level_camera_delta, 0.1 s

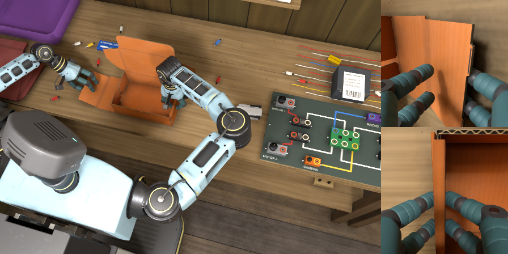R -101 1128 604, 0 100 0, -97 0 26, 3, tips 18 -13 130, 19 6 130, -19 5 130, -19 -14 131. L -444 1151 695, 55 82 -14, -80 57 21, 23, tips 19 20 131, 19 -19 131, -19 -20 131, -19 20 131. Base. Camera 1181, -4 91 40, 100 4 0

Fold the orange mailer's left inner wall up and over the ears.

R500500500500500500497t500524487i500466473m500468475r500537475 L518455496496500485501t500500500i500500500m500500500r500500500 B500500500
